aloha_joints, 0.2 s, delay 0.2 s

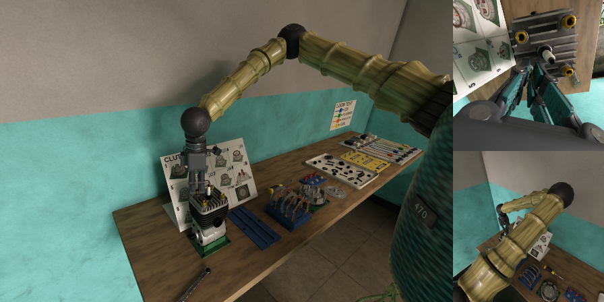R joints 116 43 46 113 99 60 36, 681 -218 227, 0 0 -100, -40 91 0, 8. Torso joints 811. Base. Camera 453 347 642, 21 -89 -41, -97 -24 4
[2.032, 0.755, 0.800, 1.965, 1.736, 1.052, 0.621, 0.07, 0.811, 0.000, 0.000, 0.000]

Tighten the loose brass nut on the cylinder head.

[2.059, 0.732, 0.759, 1.966, 1.750, 1.017, 1.448, 0.00, 0.811, 0.000, 0.000, 0.000]
